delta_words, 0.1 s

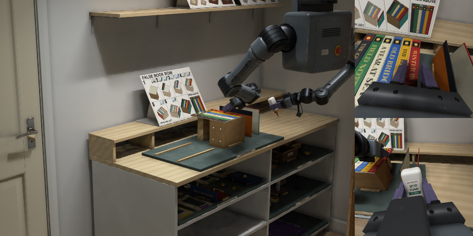R 545 703 3110, -76 37 54, 52 -16 84, 43. L 281 724 3103, -62 61 50, 66 7 74, 36. Base. Camera 911, 0 24 97, 100 0 0

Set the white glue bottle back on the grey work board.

R right 0 close 4 L right 2 up 11 away 3 open 9 B500500500
